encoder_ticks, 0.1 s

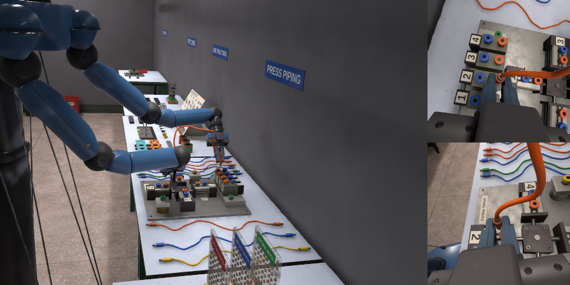R joints -41 31 58 54 -79 -83, 401 293 933, -38 72 -58, 89 46 0, 12. L joints 35 43 49 40 -101 -100, 618 419 964, 23 -60 -76, -94 -34 -1, 12. Torso joints 737. Base. Camera 708 -1285 1559, -7 95 -29, 99 9 7
1585,2398,2706,2661,1154,1099,12,2443,2539,2602,2498,904,908,12,737,0,0,2048

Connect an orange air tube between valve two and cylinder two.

1590,2394,2710,2661,1154,1099,0,2437,2542,2590,2497,912,903,0,737,0,0,2048
